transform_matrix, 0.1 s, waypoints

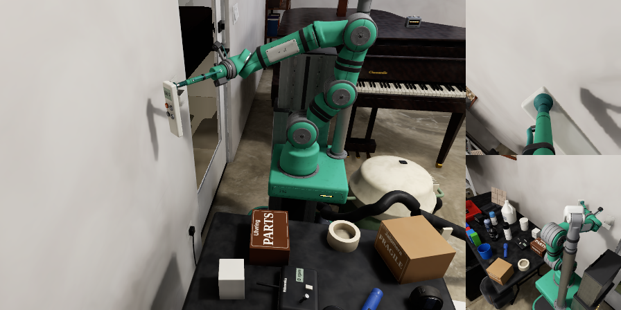R 293 -416 1213, 78 -63 -2, -55 -66 -50, 0. Camera 1201 -44 1596, -82 -16 -55, -18 98 -2
matrix: -0.306 -0.551 0.776 0.293 -0.401 -0.665 -0.630 -0.416 0.863 -0.505 -0.018 1.213; gripper: 0.000

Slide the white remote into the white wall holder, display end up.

matrix: -0.414 -0.728 0.546 0.215 -0.276 -0.471 -0.838 -0.424 0.867 -0.498 -0.006 1.243
